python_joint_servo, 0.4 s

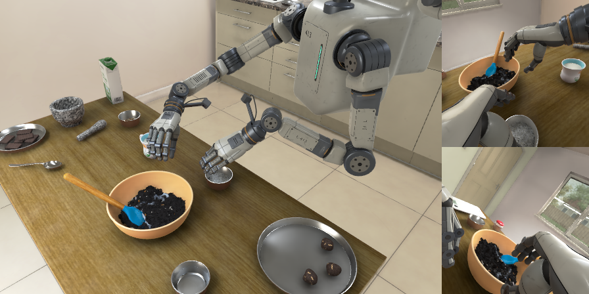R joints 47 27 -60 68 110 -32 -62, 543 14 133, 20 46 -87, 43 75 50, 50, tips 15 14 125, 21 79 125, 4 79 125, -12 80 122, -27 81 109. L joints -7 13 -27 125 -3 -68 56, 385 31 104, 13 -45 -88, -97 -25 -1, 96, tips 15 12 123, 21 -106 124, 4 -106 125, -13 -107 122, -28 -104 102. Torso joints 613. Camera 611 830 732, -23 -79 -58, -96 27 1
right.servo_j([0.828, 0.465, -1.042, 1.194, 1.912, -0.562, -1.081])
right.gripper.move(0.050)
right.move_thumb(0.015, 0.014, 0.125)
right.move_index(0.021, 0.079, 0.125)
right.move_middle(0.004, 0.079, 0.125)
right.move_ring(-0.012, 0.080, 0.122)
right.move_little(-0.027, 0.081, 0.109)
left.servo_j([-0.126, 0.223, -0.477, 2.179, -0.054, -1.181, 0.979])
left.gripper.move(0.096)
left.move_thumb(0.015, 0.012, 0.123)
left.move_index(0.021, -0.106, 0.124)
left.move_middle(0.004, -0.106, 0.125)
left.move_ring(-0.013, -0.107, 0.122)
left.move_little(-0.028, -0.104, 0.102)
torso.move(0.613)

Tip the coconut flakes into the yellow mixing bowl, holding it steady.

right.servo_j([0.787, 0.384, -0.999, 1.077, 1.935, -0.578, -1.202])
right.gripper.move(0.026)
right.move_thumb(0.015, 0.026, 0.124)
right.move_index(0.021, 0.068, 0.125)
right.move_middle(0.004, 0.069, 0.125)
right.move_ring(-0.012, 0.066, 0.122)
right.move_little(-0.027, 0.067, 0.109)
left.servo_j([-0.150, 0.229, -0.474, 2.101, -0.063, -1.081, 0.984])
